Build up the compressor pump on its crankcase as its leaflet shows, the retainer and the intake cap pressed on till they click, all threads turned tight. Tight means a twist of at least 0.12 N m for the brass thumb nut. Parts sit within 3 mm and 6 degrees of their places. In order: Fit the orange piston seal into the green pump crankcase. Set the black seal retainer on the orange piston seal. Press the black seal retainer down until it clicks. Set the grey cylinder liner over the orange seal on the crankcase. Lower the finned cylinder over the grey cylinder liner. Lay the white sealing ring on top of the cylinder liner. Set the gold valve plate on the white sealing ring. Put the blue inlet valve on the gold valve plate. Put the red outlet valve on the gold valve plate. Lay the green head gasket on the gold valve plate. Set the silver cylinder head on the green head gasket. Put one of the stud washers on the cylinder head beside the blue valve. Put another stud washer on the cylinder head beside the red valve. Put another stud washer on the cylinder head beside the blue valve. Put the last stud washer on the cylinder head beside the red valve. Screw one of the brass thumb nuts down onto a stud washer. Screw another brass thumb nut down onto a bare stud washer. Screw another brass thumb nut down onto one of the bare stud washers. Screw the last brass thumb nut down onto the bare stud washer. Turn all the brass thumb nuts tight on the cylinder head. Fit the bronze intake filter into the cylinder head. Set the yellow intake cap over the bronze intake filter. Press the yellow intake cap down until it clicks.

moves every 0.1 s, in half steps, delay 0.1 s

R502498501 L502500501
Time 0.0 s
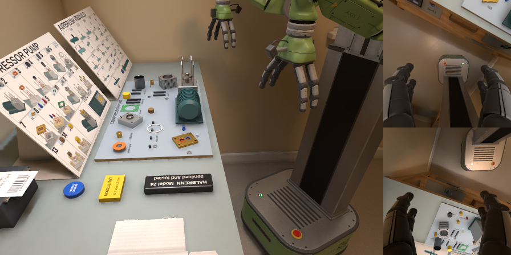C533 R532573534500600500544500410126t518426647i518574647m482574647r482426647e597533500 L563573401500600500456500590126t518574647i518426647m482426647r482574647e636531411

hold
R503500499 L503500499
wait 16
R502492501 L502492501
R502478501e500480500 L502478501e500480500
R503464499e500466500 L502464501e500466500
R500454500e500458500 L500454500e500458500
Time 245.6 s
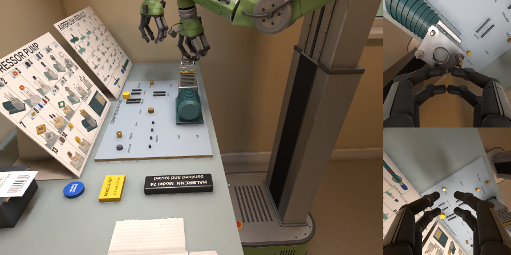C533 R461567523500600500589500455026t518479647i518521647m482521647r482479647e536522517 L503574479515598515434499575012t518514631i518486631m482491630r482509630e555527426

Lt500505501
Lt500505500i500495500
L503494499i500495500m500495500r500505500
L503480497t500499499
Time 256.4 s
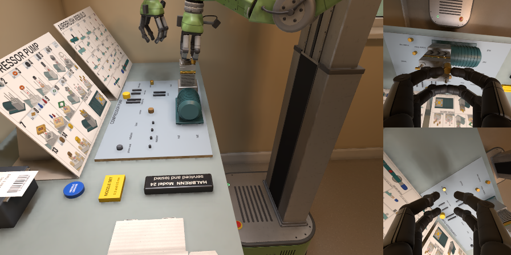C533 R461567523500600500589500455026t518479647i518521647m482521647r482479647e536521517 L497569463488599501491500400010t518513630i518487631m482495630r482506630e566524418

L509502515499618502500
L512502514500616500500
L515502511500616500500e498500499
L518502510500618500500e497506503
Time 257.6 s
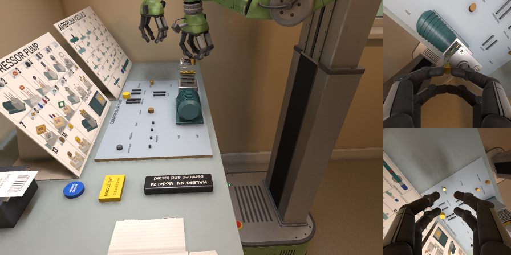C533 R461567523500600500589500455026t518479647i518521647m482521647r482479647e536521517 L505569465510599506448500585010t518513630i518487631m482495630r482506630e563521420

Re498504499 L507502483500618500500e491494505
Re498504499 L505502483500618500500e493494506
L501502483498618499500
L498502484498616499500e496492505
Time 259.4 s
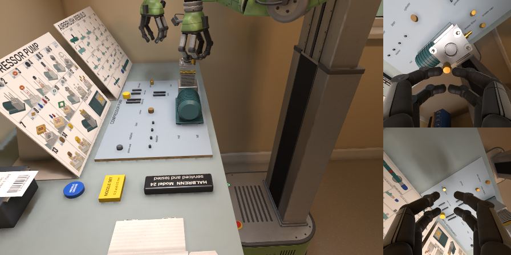C533 R461567523500600500589500455026t518479647i518521647m482521647r482479647e536521517 L506569461511599495541500591015t518516631i518484631m482488631r482512631e561521421

L504500517500378500500t500499500e501514498
L502498516500376500500e504510495
L498498516502376501500
Re498498499 L494500515502376501500e504530495
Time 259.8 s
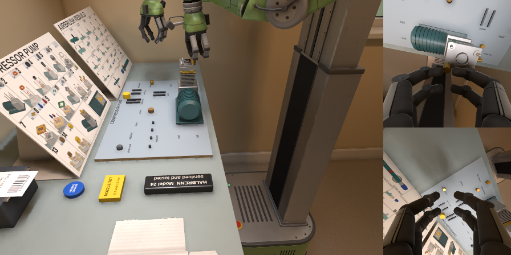C533 R461567523500600500589500455026t518479647i518521647m482521647r482479647e536522517 L505569465511599505455500589013t518515631i518485631m482485631r482515631e562525420

L491498511500376500500
L490500509500376500500
L486500507500376500500
L484500502500376500500
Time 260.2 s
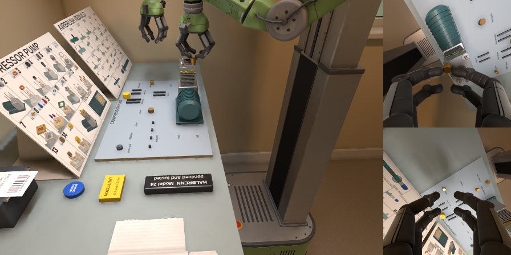C533 R461567523500600500589500455026t518479647i518521647m482521647r482479647e536522517 L503569467502599512402500521013t518515631i518485631m482485631r482515631e562532420

L484498498500376500500
L485498494500376500500
L489500491500376500500
L489500489500376500500
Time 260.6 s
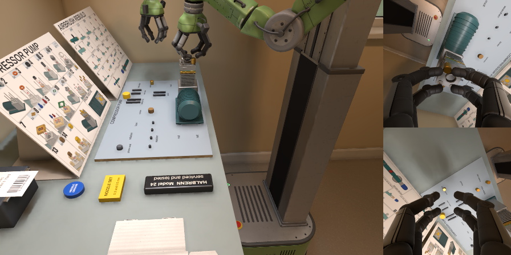C533 R461567523500600500589500455026t518479647i518521647m482521647r482479647e536522517 L499569466492599509422500437013t518515631i518485631m482485631r482515631e562538421

L493500486500376500500e498502504
L494498482500378500500e501492503
L499498482500378500500
L503500482500376500500
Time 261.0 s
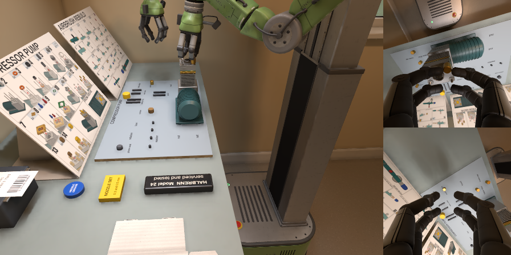C533 R461567523500600500589500455026t518479647i518521647m482521647r482479647e536521517 L497569463488599500499500400013t518515631i518485631m482485631r482515631e562538421

L507500483500376500500
L509500484500376500500
L512500486500376500500
L516502487499376502500
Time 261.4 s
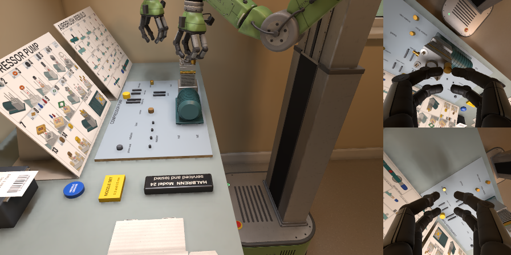C533 R461567523500600500589500455026t518479647i518521647m482521647r482479647e536521517 L499569459493599491578500437013t518515631i518485631m482485631r482515631e561535422

L519502491499378502500
L519504495500384500500
L512502498500426500500
L504500500500470500500
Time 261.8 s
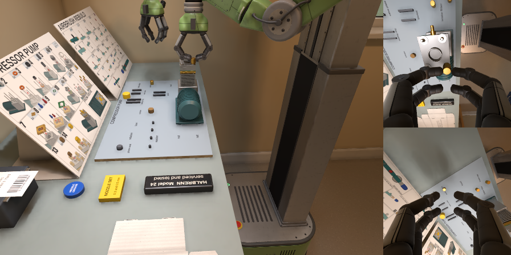C533 R461567523500600500589500455026t518479647i518521647m482521647r482479647e536521517 L502570458501599487600500507013t518515631i518485631m482485631r482515631e561530422

L503500499
Le506490496
Le503490497
hold
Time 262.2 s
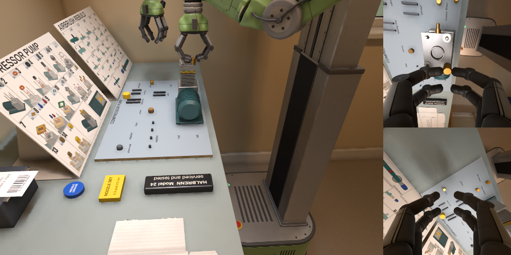C533 R461567523500600500589500455026t518479647i518521647m482521647r482479647e536521517 L502570458501599487600500509013t518515631i518485631m482485631r482515631e561529422

hold
L503500499502502501500t500497500i500503500m500503500r500497500
L501498498502504501500t500495500i500501500m500505500r500495500
L501498498500508500500t500495500m500505500r500495500
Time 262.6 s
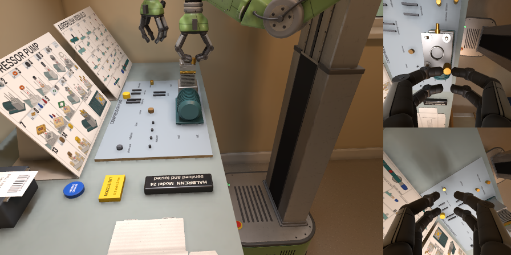C533 R461567523500600500589500455026t518479647i518521647m482521647r482479647e536521517 L502570458501599488600500508011t518513631i518486631m482487631r482513631e561529422

L501500498499510502500t500501500m500505500r500495500
L498500499499516502500t500501499m500505500r500495500
L496500498500524500500m500505500r500495500
L496500500500540500500t500498499i500503499m500502499r500499499
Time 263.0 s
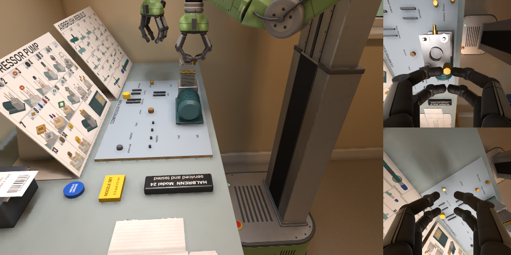C533 R461567523500600500589500455026t518479647i518521647m482521647r482479647e536521517 L501570458499599488600500496012t518514631i518486631m482493631r482507631e561529422

L494500500500560500500t500495498i500506497m500504497r500497497
L490500502500586500500
L490500504500604500500t500495498i500506497m500504497r500496497
L490500509500614500500
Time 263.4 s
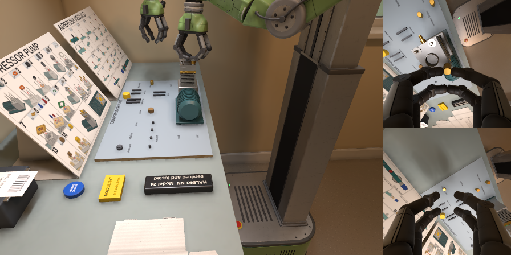C533 R461567523500600500589500455026t518479647i518521647m482521647r482479647e536521517 L499570459493599490582500442010t518513631i518487631m482494630r482506629e563529421

L491500511500616500500
L493500512500616500500
L496500516499616502500
L500502515499616502500
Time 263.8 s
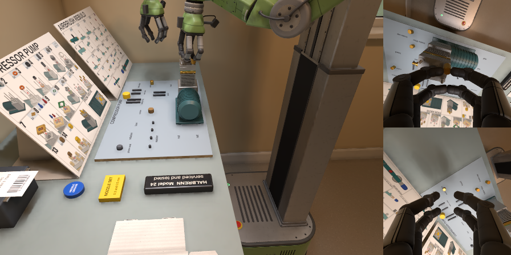C533 R461567523500600500589500455026t518479647i518521647m482521647r482479647e536521517 L497570462488599499511500401010t518513631i518487631m482494629r482506629e565528419

L504502517500616500500
L506502516500616500500
L509502515500616500500
L512502512500616500500
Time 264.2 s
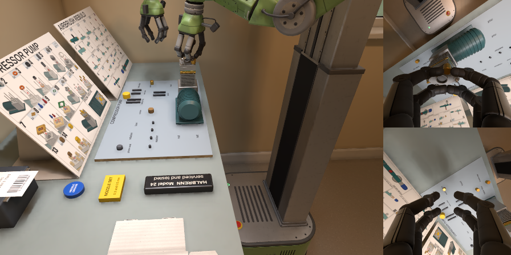C533 R461567523500600500589500455026t518479647i518521647m482521647r482479647e536521517 L498570465491599508434500425010t518513630i518486630m482494629r482506629e566526418

L515502511500618500500
L518502508500616500500
L520502504500616500500e495492502
Re500502500 L520502500500616500500e491494505
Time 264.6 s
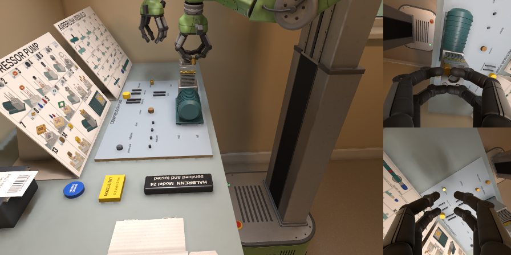C533 R461567523500600500589500455026t518479647i518521647m482521647r482479647e536521517 L501570467499599512400499500010t518512630i518486630m482494629r482506629e565523418

Re500504500 L519502497501616498500e491496507
R502498501e498504499 L518502492501618498500e489494506
Re498504499 L517502490500618500500e491496507
Re498504499 L514502486500616500500e491494507
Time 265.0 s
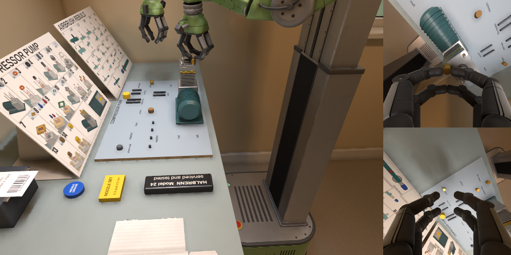C533 R461567523500600500589500455026t518479647i518521647m482521647r482479647e536522517 L505570466508599508433499575010t518512630i518486630m482494629r482506629e563521419

Re498504499 L512502486498616499500e491496507
L509502484498616499500
L505502483498618499500e493492506
L501502481501616498500e496498505
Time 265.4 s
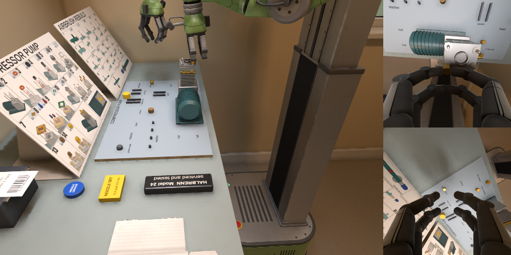C533 R460567523500600500589500455026t518479647i518521647m482521647r482479647e535522517 L506570462511599498511500599010t518512630i518486630m482494629r482506629e562519421

L499502482501616498500e497500503
L494502484498618499500e499496502
L493502486498610499500
L495502491500570500500
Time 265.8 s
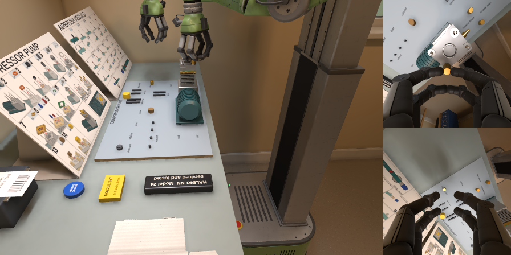C533 R461567523500600500589500455026t518479647i518521647m482521647r482479647e535522517 L504570459507599490581500559010t518512630i518486630m482494629r482506629e562518421

L500502496500526500500
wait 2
L503500497t500497499i500505499m500502499r500497499
L503498497t500499500i500502500m500501500r500499500
L503498497500496500500t500501500i500499500m500499500r500501500
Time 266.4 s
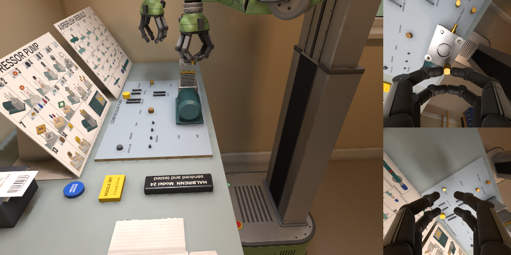C533 R461567523500600500589500455026t518479647i518521647m482521647r482479647e535522517 L504570459506599490587500549010t518512631i518486631m482494630r482506629e562518421

L503496499500486500500t500502500m500499500r500501500
L507496503500448500500t500503500i500497500m500498500r500502500
Re502492501 L512498507500408500500i500497500m500495500r500505500
L511498511500390500500t500501500i500499500m500493500r500506500
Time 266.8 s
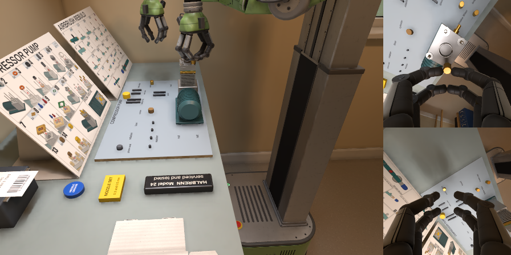C533 R461567523500600500589500455026t518479647i518521647m482521647r482479647e536522517 L505569459508599491572500569014t518515631i518485631m482492630r482508630e562519421

L509498515500386500500i500501500
L506498516500386500500r500503501e498520499
L503500514500384500500r500502501e502512496
L500500515500384500500m500499501e504506495
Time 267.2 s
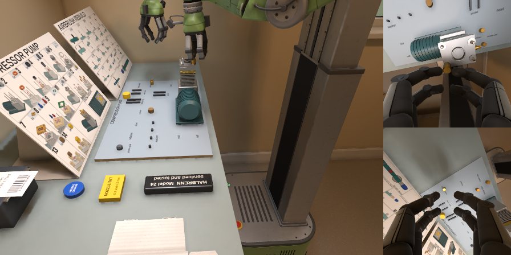C533 R461567523500600500589500455026t518479647i518521647m482521647r482479647e536522517 L506569463512599500498500600014t518515631i518485631m482486630r482514630e562523421

Re498498499 L496500514500384500500e503516497
L493498512500386500500
L491498511500386500500
L488498508500384500500
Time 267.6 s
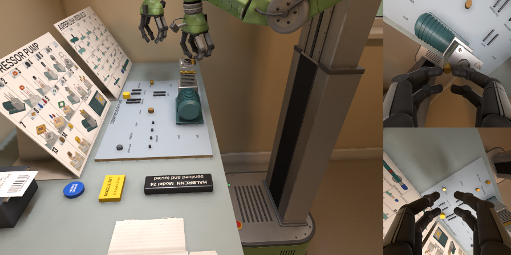C533 R461567523500600500589500455026t518479647i518521647m482521647r482479647e536521517 L504569466508599509425500566014t518515631i518485631m482485631r482514631e562528420

L487500505500384500500
L486500503500384500500
L487500499500384500500
L487500495500386500500
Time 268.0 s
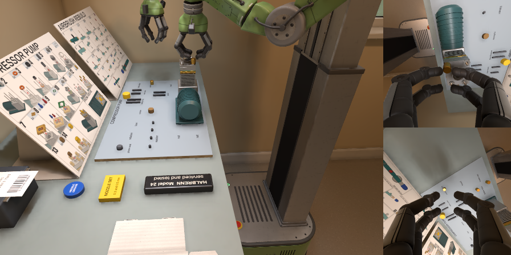C533 R461567523500600500589500455026t518479647i518521647m482521647r482479647e536521517 L501569467499599512401500489014t518515631i518485631m482485631r482514631e562536420

L489498491500384500500
L489498489500384500500
L490500487500384500500e499504502
L494500484500386500500e498496504
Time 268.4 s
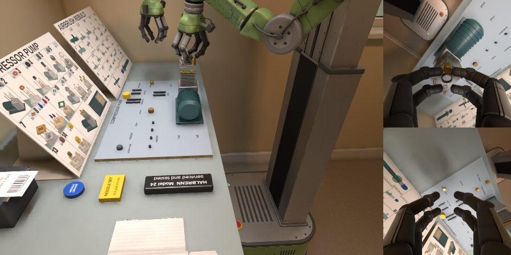C533 R461567523500600500589500455026t518479647i518521647m482521647r482479647e536521517 L498569465490599507441500419014t518515631i518485631m482485631r482514631e562539421

Re500500500 L498500484500386500500e502488501
L502500484500384500500
L505498483500384500500
L507500483500384500500
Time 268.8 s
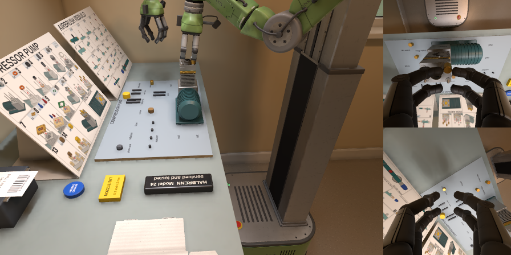C533 R461567523500600500589500455026t518479647i518521647m482521647r482479647e536521517 L497569462488599498520500402014t518515631i518485631m482485631r482514631e562538421

L511500485500386500500
L514500488500386500500
L515500491500386500500
L516502492500386500500
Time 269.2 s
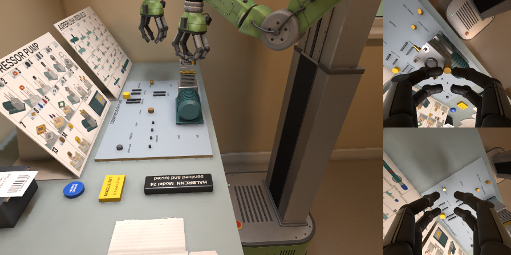C533 R460567523500600500589500455026t518479647i518521647m482521647r482479647e536521517 L499569459494599490586500449014t518515631i518485631m482485631r482514631e561534422

L518504494500392500500
L512502498500430500500
hold
L503500499
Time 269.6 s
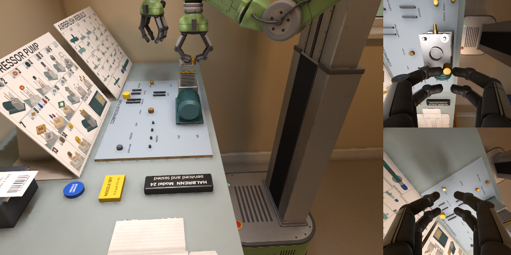C533 R461567523500600500589500455026t518479647i518521647m482521647r482479647e536521517 L502570458501599488600500508014t518515631i518485631m482485631r482514631e561530422

hold
hold
L503498499499502502500t500497500i500503500m500503500r500497500
L503498499499504502500t500495500i500505500m500505500r500495500
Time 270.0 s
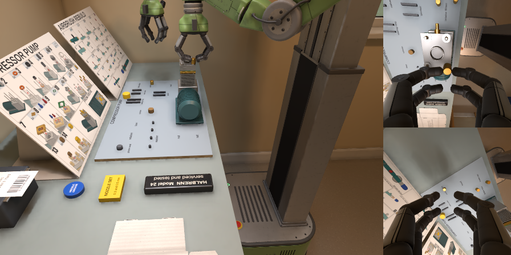C533 R461567523500600500589500455026t518479647i518521647m482521647r482479647e536521517 L502570458501599488600500508014t518515631i518485631m482485631r482514631e561530422

L501500498500506500500t500495500i500505500m500505500r500495500e501494498
Re500498500 L501500498500510500500t500501500i500500499m500505500r500495500e501490498
L500500500500516500500t500501499m500505500r500495500
L498502499500524500500m500505500r500495500
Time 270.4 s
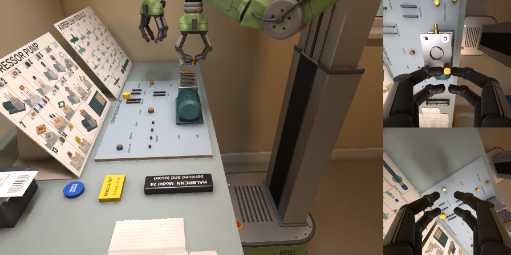C533 R461567523500600500589500455026t518479647i518521647m482521647r482479647e536521517 L502570458500599488600500502012t518513631i518486632m482491631r482509631e561529422

L496500500500540500500t500498499i500504499m500502499r500499499
L494500500500560500500t500496498i500507498m500503497r500497497
L490500502500586500500i500507497m500504496
L490500504500604500500t500495498r500496497
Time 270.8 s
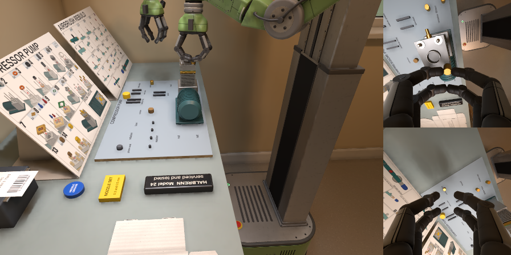C533 R461567523500600500589500455026t518479647i518521647m482521647r482479647e536521517 L500570459496599488595500468010t519513630i518487631m482493630r482507630e562529421

L490500509500614500500
L491500511500616500500
L495500513500616500500
L496500514500616500500
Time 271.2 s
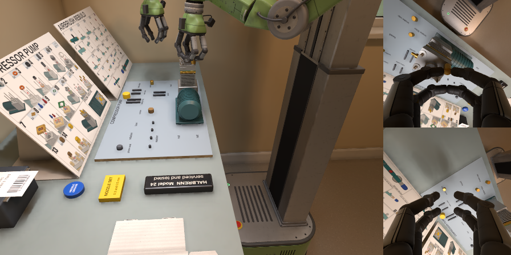C533 R461567523500600500589500455026t518479647i518521647m482521647r482479647e536521517 L498570461489599495541500409010t519513631i518487631m482494629r482506629e564529419

L500500515500616500500
L504500517500618500500
L506500516502618501500
L509500515502616501500
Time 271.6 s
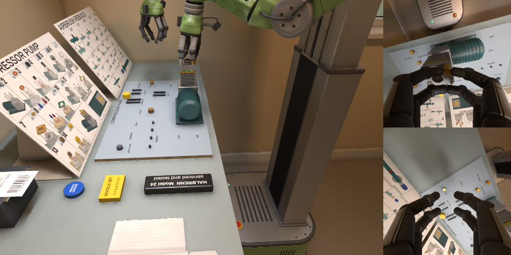C533 R461567523500600500589500455026t518479647i518521647m482521647r482479647e536521517 L498570464489599505459500409010t519513631i518487631m482494629r482506629e566527418

L512500512500616500500
L515500511500616500500
L517502507500616500500
L518500503500616500500
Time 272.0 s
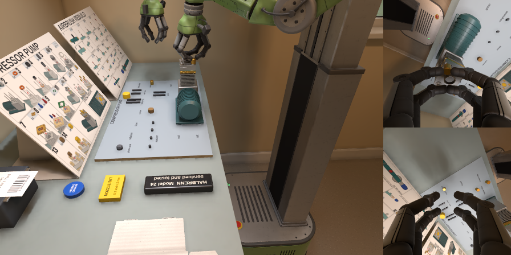C533 R461567523500600500589500455026t518479647i518521647m482521647r482479647e536521517 L500570467496599511405500469010t519513631i518487631m482494629r482506629e565524418

L520500500500618500500
L519502497500618500500e491492505
L518502494500616500500e491502507
L517500490500616500500e491500507
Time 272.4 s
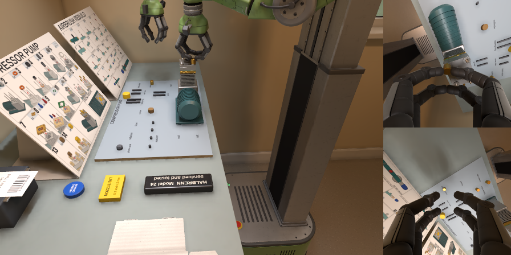C533 R461567523500600500589500455026t518479647i518521647m482521647r482479647e536521517 L504570466506599510414500550010t519513630i518486630m482494629r482506629e564521419

Re500500500 L514500488500616500500e491492507
Re498502499 L512502486500616500500e491492505
L509502484500616500500
L505502483501618498500e493494506
